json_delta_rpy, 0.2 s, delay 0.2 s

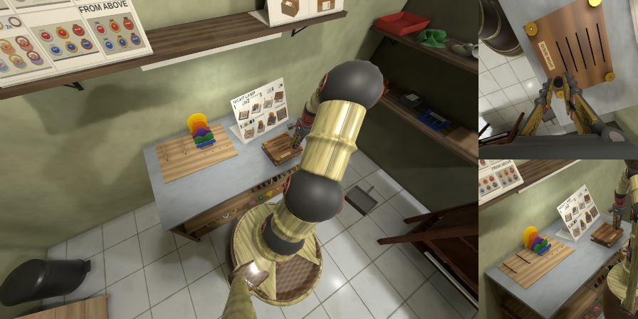R 383 -423 112, 1 0 -100, 94 -33 1, 19. Base. Camera 35 152 874, 47 -26 -85, -49 -87 0

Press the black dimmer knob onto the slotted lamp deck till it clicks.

{"arm": {"position": {"x": -0.4, "y": -0.3, "z": -2.0}, "grip": 0.00}}
